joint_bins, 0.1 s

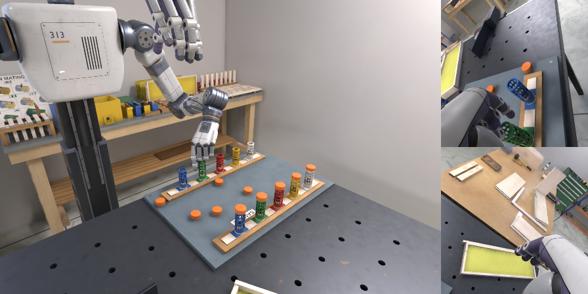R joints 112 10 -88 73 -104 85 -116, 633 30 1337, 0 0 -100, 100 0 0, 96, tips 15 -12 123, 21 106 124, 4 106 125, -13 107 122, -28 104 102. L joints -8 30 6 121 60 -85 -45, 390 253 946, 0 0 -100, -51 86 0, 48, tips 15 -3 124, 15 -90 126, 6 -43 74, -10 -40 66, -21 -40 60. Torso joints 833. Base. Camera 1039 -214 1378, -69 59 -43, 65 76 1

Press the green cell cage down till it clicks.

128 128 128 128 128 128 128 255 128 128 128 128 128 128 128 128 128 128 128 128 128 128 128 128 128 127 127 127 129 127 128 128 128 128 128 128 128 128 128 128 128 128 128 128 128 128 128 128 128 128
